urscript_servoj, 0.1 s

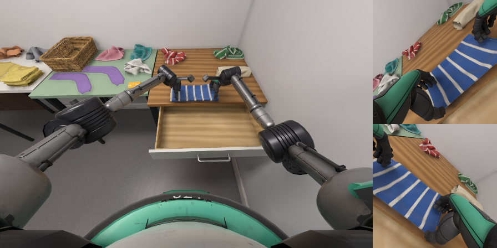R joints 50 11 -28 54 20 -56 11, 681 -163 842, 1 0 -100, 99 10 1, 59, tips 15 9 124, 21 84 125, 4 84 126, -12 85 122, -28 87 109. L joints 65 10 -68 48 38 -50 37, 674 52 843, 0 -1 -100, -99 11 0, 60, tips 15 -9 124, 21 -84 125, 4 -84 125, -13 -85 121, -28 -86 110. Torso joints 304. Base. Head 0 52. Camera 103 0 1349, 57 0 -82, 0 -100 0
servoj([0.8701, 0.1889, -0.4923, 0.9365, 0.3518, -0.9836, 0.1988]) # right
rq_move(97) # right
set_thumb([0.015, 0.009, 0.124]) # right
set_index([0.021, 0.084, 0.125]) # right
set_middle([0.004, 0.084, 0.126]) # right
set_ring([-0.012, 0.085, 0.122]) # right
set_little([-0.028, 0.087, 0.109]) # right
servoj([1.1410, 0.1732, -1.1955, 0.8361, 0.6561, -0.8802, 0.6520]) # left
rq_move(95) # left
set_thumb([0.015, -0.009, 0.124]) # left
set_index([0.021, -0.084, 0.125]) # left
set_middle([0.004, -0.084, 0.125]) # left
set_ring([-0.013, -0.085, 0.121]) # left
set_little([-0.028, -0.086, 0.110]) # left
set_torso([0.304])
set_base([0.000, 0.000, 0.0000])
set_head([-0.0006, 0.8995])

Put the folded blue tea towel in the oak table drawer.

servoj([0.8835, 0.1806, -0.4927, 0.9062, 0.3549, -0.9731, 0.1912]) # right
set_thumb([0.015, 0.010, 0.124]) # right
set_index([0.021, 0.083, 0.125]) # right
set_middle([0.004, 0.083, 0.125]) # right
set_little([-0.027, 0.086, 0.109]) # right
servoj([1.1449, 0.1577, -1.1939, 0.8027, 0.6648, -0.8689, 0.6364]) # left
rq_move(96) # left
set_thumb([0.015, -0.010, 0.124]) # left
set_ring([-0.013, -0.084, 0.121]) # left
set_base([0.006, 0.000, 0.0000])
